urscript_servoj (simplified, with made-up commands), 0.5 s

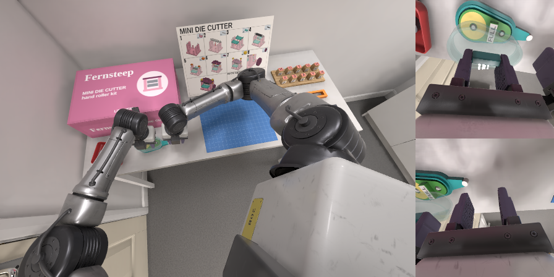R joints 36 49 -55 122 54 -91 117, 413 -224 61, 11 7 -99, -84 -53 -13, 42. L joints 74 -8 -94 68 70 -85 20, 504 -149 86, 9 6 -99, -85 -52 -11, 39. Torso joints 432. Base. Camera 184 -52 676, 16 -35 -92, -91 -42 0
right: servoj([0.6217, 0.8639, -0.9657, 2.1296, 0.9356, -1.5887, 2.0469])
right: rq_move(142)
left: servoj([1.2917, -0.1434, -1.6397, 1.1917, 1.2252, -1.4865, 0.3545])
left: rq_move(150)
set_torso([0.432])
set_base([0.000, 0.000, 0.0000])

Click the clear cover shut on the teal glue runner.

right: servoj([0.6234, 0.8636, -0.9653, 2.1280, 0.9384, -1.5905, 2.0456])
left: servoj([1.2821, -0.1920, -1.6496, 1.1013, 1.2154, -1.4607, 0.3199])
left: rq_move(255)
set_base([0.000, 0.000, -0.0001])
